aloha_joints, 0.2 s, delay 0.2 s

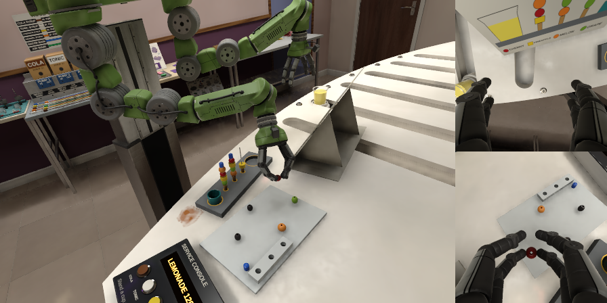R joints -31 0 65 33 113 108 -51, 590 -50 108, 39 -38 -84, -71 -70 -1, 14, tips 18 -15 146, 18 15 146, -18 17 148, -18 -17 148. L joints 34 -5 95 29 75 -164 115, 447 442 241, 0 0 -100, -28 -96 0, 126, tips 18 74 147, 18 -74 147, -18 -74 147, -18 74 147. Torso joints 828. Base. Camera 881 -604 595, -55 65 -52, 80 58 -14
[0.589, -0.095, 1.657, 0.503, 1.303, -2.869, 2.002, 1.00, 0.018, 0.074, 0.147, 0.018, -0.074, 0.147, -0.018, -0.074, 0.147, -0.018, 0.074, 0.147, -0.535, 0.006, 1.136, 0.580, 1.977, 1.891, -0.886, 0.11, 0.018, -0.015, 0.146, 0.018, 0.015, 0.146, -0.018, 0.017, 0.148, -0.018, -0.017, 0.148, 0.828, 0.000, 0.000, 0.000]

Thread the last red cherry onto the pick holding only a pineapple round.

[0.588, -0.095, 1.656, 0.505, 1.302, -2.868, 2.002, 1.00, 0.018, 0.074, 0.147, 0.018, -0.074, 0.147, -0.018, -0.074, 0.147, -0.018, 0.074, 0.147, -0.649, -0.126, 1.332, 0.560, 1.727, 2.276, -0.815, 0.11, 0.018, -0.015, 0.146, 0.018, 0.015, 0.146, -0.018, 0.013, 0.146, -0.018, -0.013, 0.147, 0.828, 0.000, 0.000, 0.000]
